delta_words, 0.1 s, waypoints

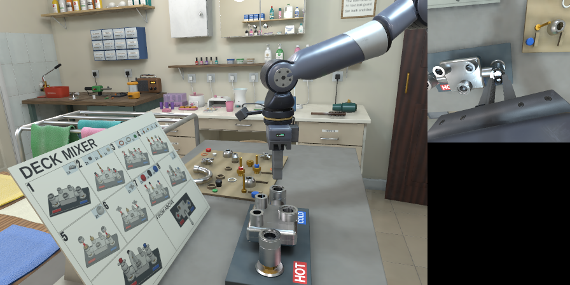R 138 287 706, 0 100 1, 9 -1 100, 18. Base. Camera 416, -1 28 96, 100 4 0

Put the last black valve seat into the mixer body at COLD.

R right 2 down 10 near 4 tipaway 0 close 18 B500500500
